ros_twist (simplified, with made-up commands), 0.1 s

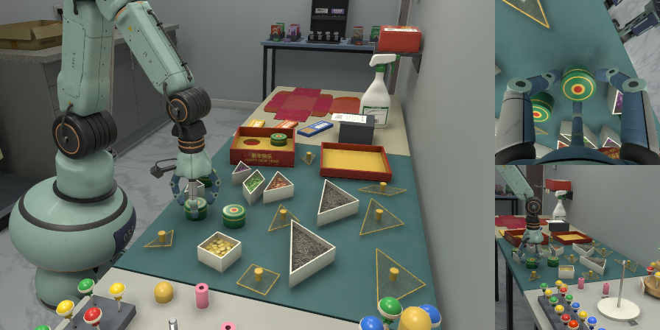R 270 -96 34, 0 1 -100, -19 98 1, 61, tips 0 -37 147, 34 20 147, -34 19 147. Base. Camera 492 -881 537, -10 89 -44, 99 12 0

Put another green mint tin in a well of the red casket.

twist: {linear: {x: 0.000, y: 0.000, z: 0.000}, angular: {x: 0.00, y: 0.00, z: 0.00}}
gripper: {position: 0.038}
thumb: {thumb_x: 0.000, thumb_y: 0.018, thumb_z: -0.023}
index: {index_x: -0.034, index_y: -0.026, index_z: -0.023}
middle: {middle_x: 0.055, middle_y: -0.025, middle_z: -0.022}
cmd_vel: {linear: {x: 0.000, y: 0.000}, angular: {z: 0.00}}
